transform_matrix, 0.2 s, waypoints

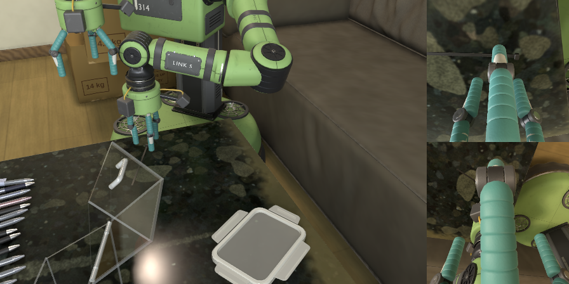R 489 66 239, 0 0 -100, 0 -100 0, 102. L 412 130 36, 0 0 -100, -64 -77 0, 44. Camera 1076 620 586, -74 -35 -57, -43 90 0
right matrix: 1.000 -0.001 0.000 0.489 -0.001 -1.000 0.000 0.066 0.000 0.000 -1.000 0.239; gripper: 0.102
left matrix: 0.768 -0.641 -0.004 0.412 -0.641 -0.768 0.004 0.130 -0.005 -0.001 -1.000 0.036; gripper: 0.044

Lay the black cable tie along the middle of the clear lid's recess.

left matrix: 0.764 -0.645 -0.001 0.414 -0.645 -0.764 -0.004 0.128 0.002 0.003 -1.000 0.032
